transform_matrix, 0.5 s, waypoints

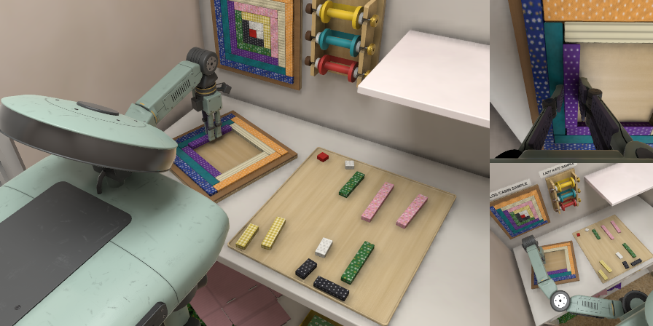R 762 323 41, 0 0 -100, -31 -95 0, 24. Base. Camera -198 -526 939, 62 47 -63, 56 -82 -6
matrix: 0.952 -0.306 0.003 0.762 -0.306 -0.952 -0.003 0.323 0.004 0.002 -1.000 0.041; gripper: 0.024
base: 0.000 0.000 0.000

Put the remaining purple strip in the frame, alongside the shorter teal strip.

matrix: 0.952 -0.305 0.004 0.762 -0.305 -0.952 -0.003 0.323 0.005 0.002 -1.000 0.040; gripper: 0.034
